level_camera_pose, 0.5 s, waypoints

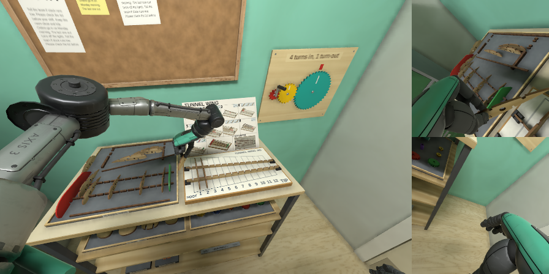R 488 583 55, 0 100 0, 27 0 96, 96, tips 15 -12 123, 21 106 124, 4 106 125, -13 107 122, -28 104 102. L -99 381 429, -11 99 -6, 99 10 -14, 0, tips 15 -39 124, 16 -53 126, 7 -44 65, -10 -42 58, -21 -41 52. Base. Head 15 30. Camera 1374, -1 56 83, 100 2 0
R622646264500600500527500596096t500500500i500500500m500500500r500500500l500500500 L475595357489599494599510486000t500500500i500500500m500500500r500500500l500500500 B500500500 E500500

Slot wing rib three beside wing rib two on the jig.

L501599355491599488597511521000t501493498i501508498r501500500l501501501
